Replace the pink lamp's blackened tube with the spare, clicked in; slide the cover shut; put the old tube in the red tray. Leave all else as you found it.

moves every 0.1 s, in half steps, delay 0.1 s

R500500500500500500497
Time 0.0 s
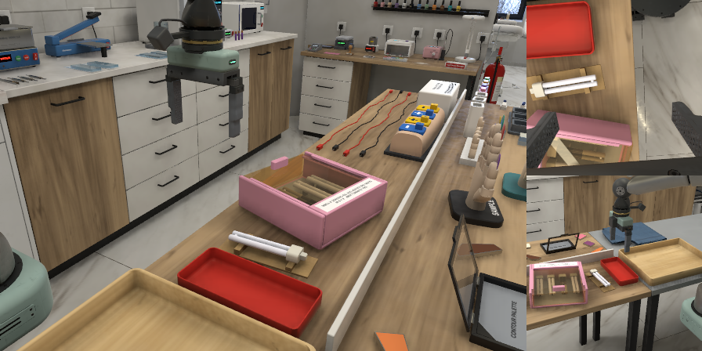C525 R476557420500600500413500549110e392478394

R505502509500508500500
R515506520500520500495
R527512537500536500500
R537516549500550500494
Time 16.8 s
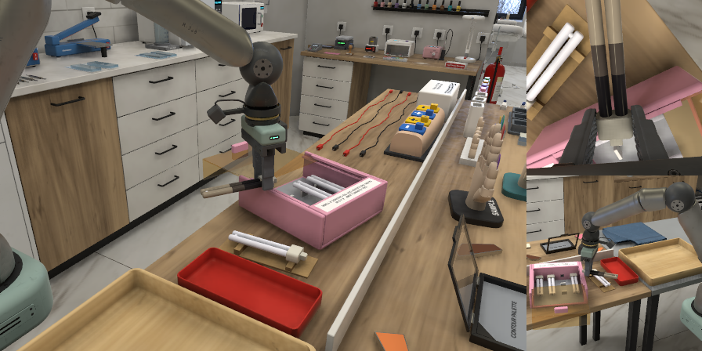C525 R501591436505600501457502590032e418493425

R442516502501440504500
R451528499499444504500
R464556499498464502500
R476582499
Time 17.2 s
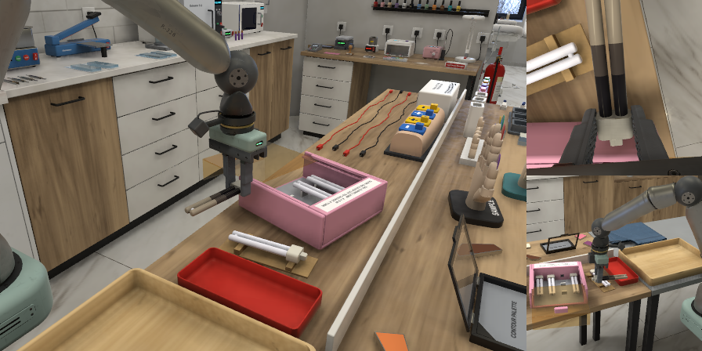C525 R489596436502600502423500564032e413488418

R490578499
R496560501
R500540500
R500526500e510510513
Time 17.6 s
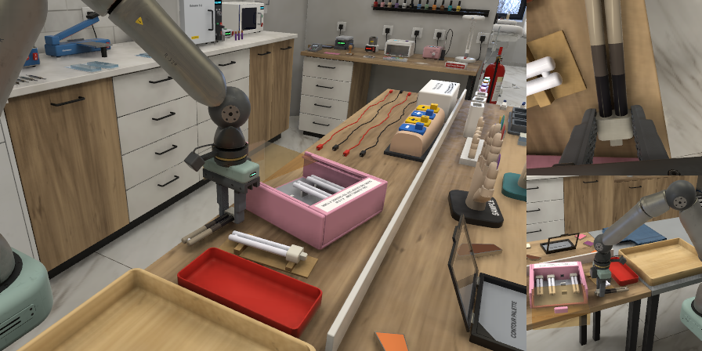C525 R487610436502600502422500562032e418492422

R500512500e503506510
R500504500500500500511e501502504
hold
hold
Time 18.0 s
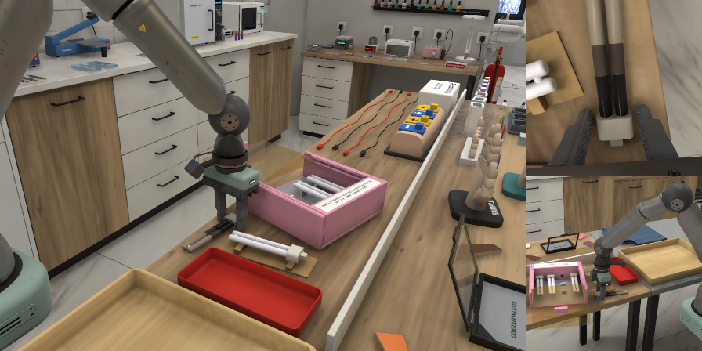C525 R487614436502600502422500562043e420494424

hold
R500478500
R502454500
R507436491500508500500
R516432482500518500500
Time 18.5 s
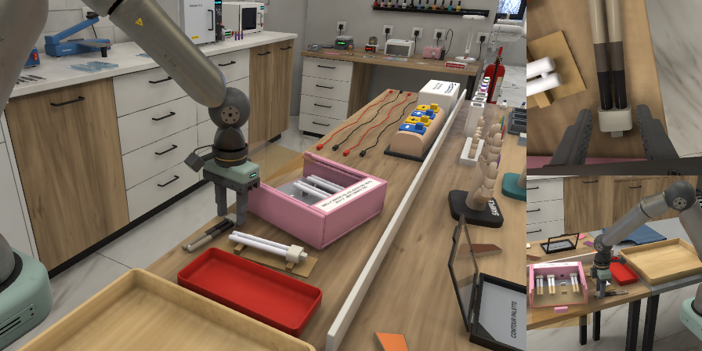C525 R487609436502600502422500562043e418492422

R526448472500536502500
R533472465500552502500
R539488458500560502500
R540490456500560502500
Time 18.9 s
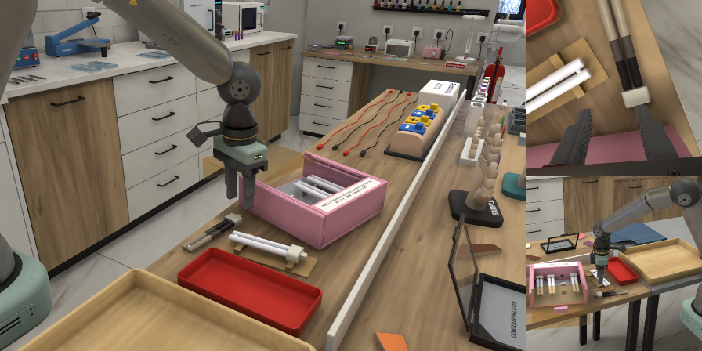C525 R491598431502600502436500577043e416490420

R544492453498560500500
R544492453498562500500
R542492454500562502500
R542492456500560502500e531524516
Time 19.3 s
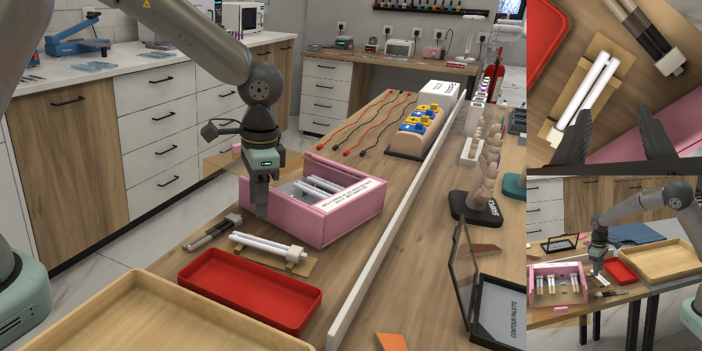C525 R501596420501600500484500599043e421493422

R540492456500558500500
R539492460500556500500
R531494465500544500500
R521496477498530500500
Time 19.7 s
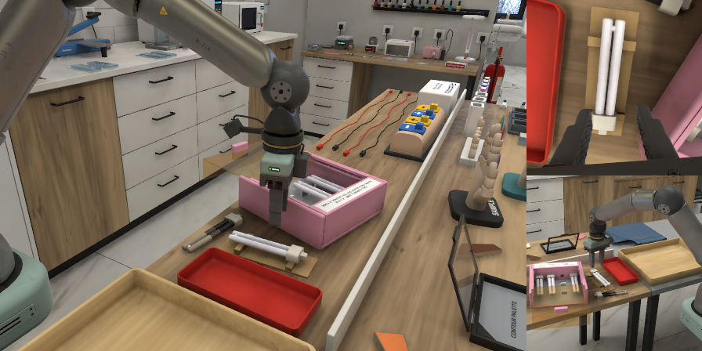C525 R510594411500600500528499596043e428498424

R510496488498516500500
hold
hold
hold
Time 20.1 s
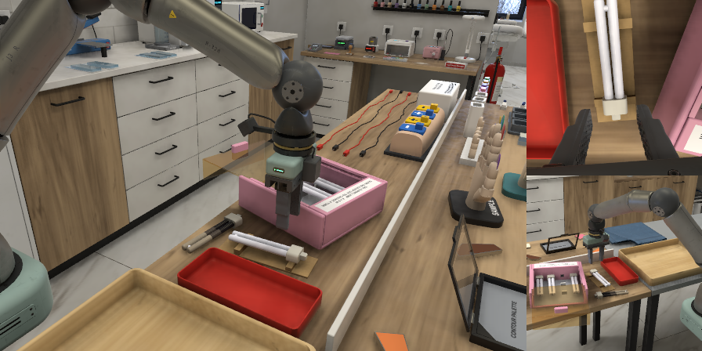C525 R513593407500600500542500591043e431500425

R504524497
R509548495
R513560494
R511560494502500500500
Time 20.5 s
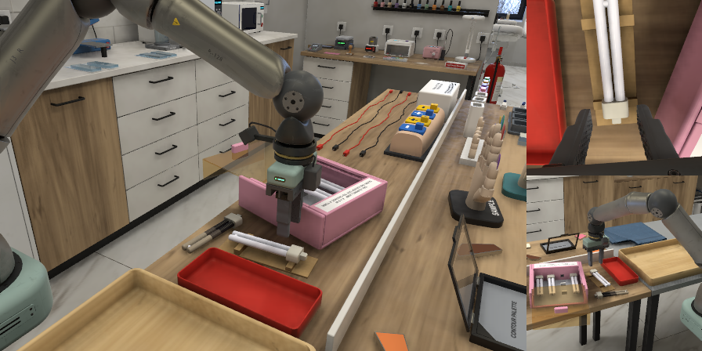C525 R514597407500600500542500591043e434502425

R507552495
R502540498
R498522500
R500510500
